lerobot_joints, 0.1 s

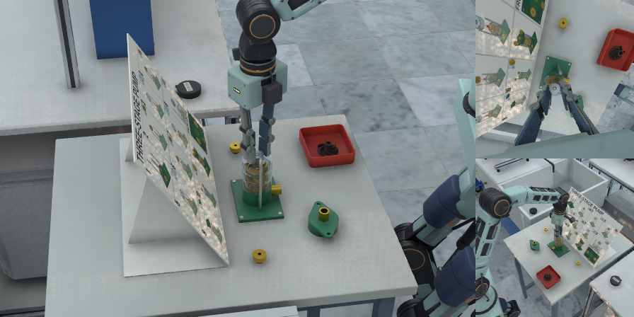R joints -31 31 -13 88 8 62 63, 525 201 133, -1 0 -100, -73 -69 0, 25. Torso joints 366. Base. Camera 466 1402 1059, 6 -78 -62, -100 -8 0
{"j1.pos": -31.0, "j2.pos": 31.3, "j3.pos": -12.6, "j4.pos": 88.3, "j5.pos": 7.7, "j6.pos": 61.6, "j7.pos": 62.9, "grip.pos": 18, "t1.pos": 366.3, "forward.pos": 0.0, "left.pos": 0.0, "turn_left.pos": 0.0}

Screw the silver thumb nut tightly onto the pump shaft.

{"j1.pos": -31.7, "j2.pos": 31.6, "j3.pos": -13.5, "j4.pos": 88.1, "j5.pos": 8.0, "j6.pos": 61.8, "j7.pos": 66.7, "grip.pos": 10, "t1.pos": 366.3, "forward.pos": 0.1, "left.pos": 0.1, "turn_left.pos": 0.0}
